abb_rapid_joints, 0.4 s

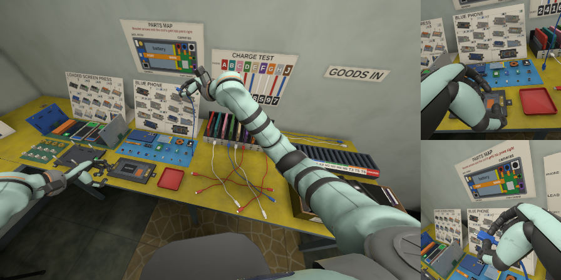R joints 55 21 -23 102 56 -74 110, 568 31 1197, 17 89 -42, 98 -19 0, 3, tips 15 28 90, 16 48 92, 5 38 53. L joints -8 58 10 129 89 -68 59, 375 290 1014, 2 -57 -82, -100 -4 0, 14, tips 14 -21 90, 14 -58 92, 5 -36 62. Torso joints 318. Base. Head -8 44. Camera 102 -10 1447, 67 -10 -74, -14 -99 1
T_ROB_R: MoveAbsJ [54.7,21.0,-23.5,101.6,55.5,-74.0,109.7], vmax, fine, tool0;
T_ROB_R: g_MoveTo 2.5;
T_ROB_R: Set_thumb [15.4,27.9,90.5];
T_ROB_R: Set_index [16.1,48.4,92.0];
T_ROB_R: Set_middle [5.3,37.6,52.5];
T_ROB_L: MoveAbsJ [-7.8,58.4,9.6,129.1,89.4,-68.4,59.4], vmax, fine, tool0;
T_ROB_L: g_MoveTo 13.5;
T_ROB_L: Set_thumb [14.2,-21.0,90.3];
T_ROB_L: Set_index [14.1,-58.0,91.7];
T_ROB_L: Set_middle [5.5,-36.2,62.5];
Set_torso [318.0];
Set_base [0.0,0.0,0.0];
Set_head [-8.1,44.4];

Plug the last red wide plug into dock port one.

T_ROB_R: MoveAbsJ [58.1,23.0,-21.5,103.2,60.3,-79.0,112.5], vmax, fine, tool0;
T_ROB_R: g_MoveTo 0.0;
T_ROB_R: Set_thumb [16.3,35.8,86.5];
T_ROB_R: Set_index [17.2,40.4,86.9];
T_ROB_R: Set_middle [5.3,37.6,52.4];
T_ROB_L: g_MoveTo 13.9;
T_ROB_L: Set_thumb [14.3,-21.0,90.3];
T_ROB_L: Set_index [14.0,-58.3,91.8];
T_ROB_L: Set_middle [5.5,-36.2,62.6];
Set_base [0.0,0.1,0.0];
